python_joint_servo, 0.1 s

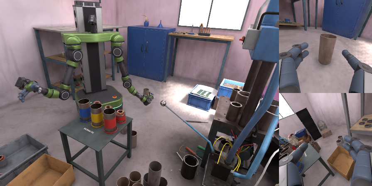R joints 68 22 109 101 -95 62, 479 -599 606, 99 -9 -14, -13 -94 -31, 95, tips 0 -57 146, 12 56 147, -12 56 147. L joints 59 10 41 -108 -68 -134, 71 654 135, -94 33 -5, 33 94 4, 89, tips 0 54 145, 12 -53 147, -12 -53 147. Torso joints 10. Base. Camera 1638 -505 1119, -75 49 -45, 53 85 4
right.servo_j([1.192, 0.384, 1.911, 1.765, -1.651, 1.078])
right.gripper.move(0.095)
right.move_thumb(0.000, -0.057, 0.146)
right.move_index(0.012, 0.056, 0.147)
right.move_middle(-0.012, 0.056, 0.147)
left.servo_j([1.022, 0.171, 0.719, -1.879, -1.190, -2.340])
left.gripper.move(0.089)
left.move_thumb(0.000, 0.054, 0.145)
left.move_index(0.012, -0.053, 0.147)
left.move_middle(-0.012, -0.053, 0.147)
torso.move(0.010)
base.move(0.000, 0.000, 0.000)

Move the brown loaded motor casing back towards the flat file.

right.servo_j([1.191, 0.384, 1.911, 1.765, -1.651, 1.079])
right.gripper.move(0.096)
left.servo_j([1.146, 0.182, 0.733, -1.903, -1.081, -2.361])
left.gripper.move(0.090)
left.move_index(0.012, -0.053, 0.146)
left.move_middle(-0.012, -0.053, 0.146)
